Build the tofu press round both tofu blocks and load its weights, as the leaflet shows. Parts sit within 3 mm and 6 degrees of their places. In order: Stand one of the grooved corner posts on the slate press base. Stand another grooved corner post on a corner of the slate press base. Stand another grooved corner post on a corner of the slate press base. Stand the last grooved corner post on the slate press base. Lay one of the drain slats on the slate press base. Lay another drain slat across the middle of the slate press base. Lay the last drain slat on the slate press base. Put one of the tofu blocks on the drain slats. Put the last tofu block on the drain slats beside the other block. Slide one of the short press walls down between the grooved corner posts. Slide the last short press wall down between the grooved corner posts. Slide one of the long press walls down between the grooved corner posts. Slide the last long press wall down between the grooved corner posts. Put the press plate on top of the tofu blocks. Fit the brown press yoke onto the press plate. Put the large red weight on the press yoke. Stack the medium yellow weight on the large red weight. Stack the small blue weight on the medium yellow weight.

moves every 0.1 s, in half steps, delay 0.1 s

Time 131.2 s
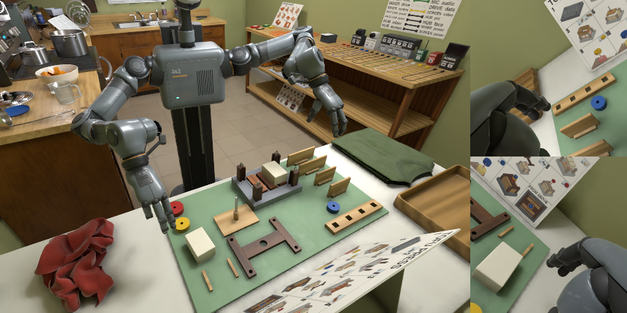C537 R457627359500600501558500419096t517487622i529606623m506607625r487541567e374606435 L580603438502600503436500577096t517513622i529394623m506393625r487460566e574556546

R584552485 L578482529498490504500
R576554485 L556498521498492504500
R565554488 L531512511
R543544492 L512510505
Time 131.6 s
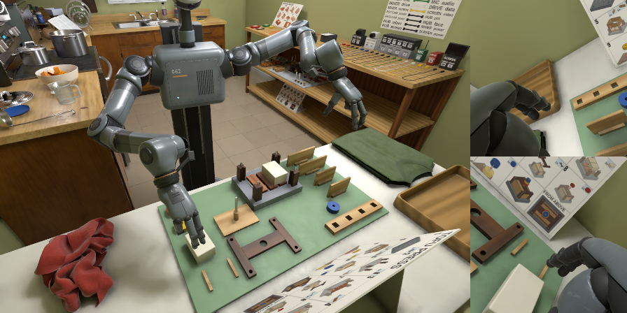C537 R475638356500600501558501419096t517487622i529606623m506607625r487541567e390608432 L595601443499600500431499572096t517513622i529394623m506393625r487460566e571552552

R520534496 L502504502
R504520498500498498500
hold
L500498500
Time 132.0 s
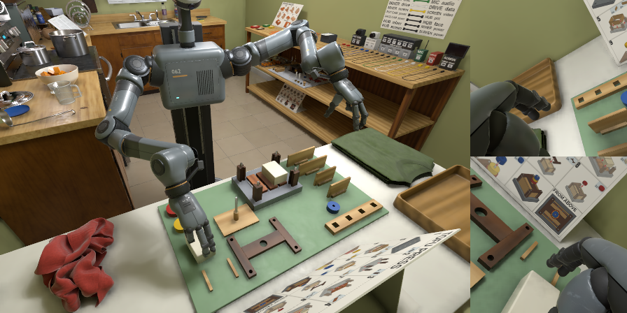C537 R479644355501600501559500419096t517487622i529606623m506607625r487541567e396610432 L595602443499600500431499572096t517513622i529394623m506393625r487460566e571552553

hold
hold
hold
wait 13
R502516500498502500500t500504501i500497501m500496500
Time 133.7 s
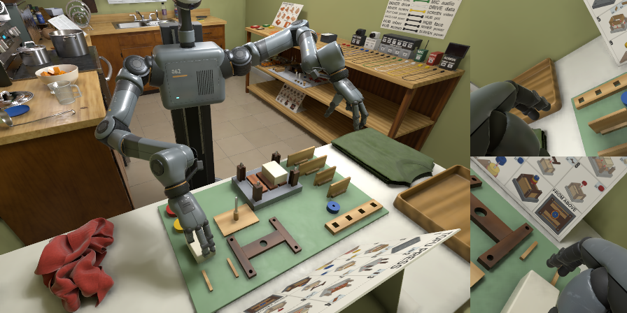C537 R479644355501600501559500419096t517487622i529606623m506607625r487541567e395610432 L595602443499600500431499572096t517513622i529394623m506393625r487460566e571552552

R504532498498502498500t500509502i499491501m500490500
R502538498t500511501i499489501m500488500
R500534500i499488500m500488500
R500526502t500505500i500496500m500495500
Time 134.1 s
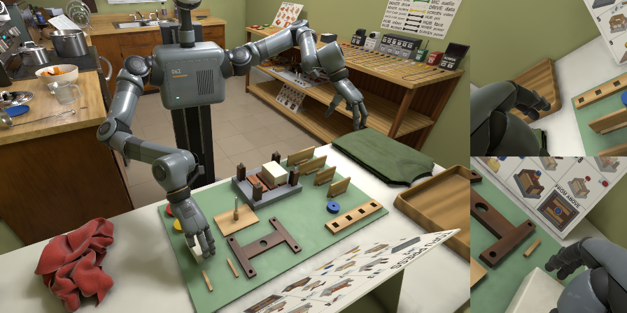C537 R480650355502600500558499418083t517497624i528596625m506597625r487541567e396613433 L595602443499600500431499572096t517513622i529394623m506393625r487460566e571552552

R500514502t500502500i500499500m500499500
R500508502t500507501i500499500m500499500r500500499
Rt500511502i500496501m500497500r500500497
R500504500t500512502i500495501m500495500
